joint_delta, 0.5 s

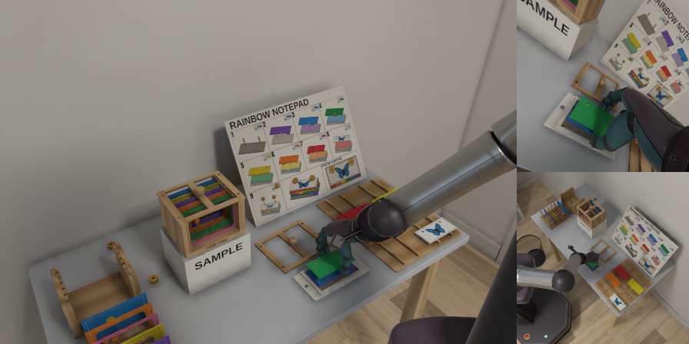R joints 16 69 46 114 34 -29 -80, 469 229 50, -1 1 -100, 78 62 0, 55, tips 15 10 125, 24 81 126, 6 81 125, -10 41 61, -21 40 55. Torso joints 735. Base. Camera -268 314 811, 81 10 -57, 12 -99 -1

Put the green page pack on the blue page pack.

R501505498497495500501485t500504500i500498500m500498500r500500500l500500500
